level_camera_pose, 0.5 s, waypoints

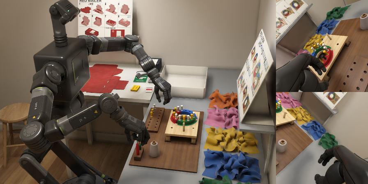R -43 829 1150, 0 100 0, 100 0 -5, 30, tips 15 24 124, 23 69 126, 6 69 125, -10 40 66, -21 39 59. L 93 910 1633, 3 100 -1, -76 3 65, 22, tips 15 -29 124, 24 -66 125, 6 -65 126, -10 -41 65, -21 -39 59. Base. Camera 1039, -2 46 89, 100 5 0
R489707538500600500600500495030t500500500i500500500m500500500r500500500l500500500 L523728658503600499424503565022t500500500i500500500m500500500r500500500l500500500 B500500500

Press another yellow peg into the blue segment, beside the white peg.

R489707537500600500600500496029m500499500l499500500 L507740662500600500438500579022t500499500 B500501500
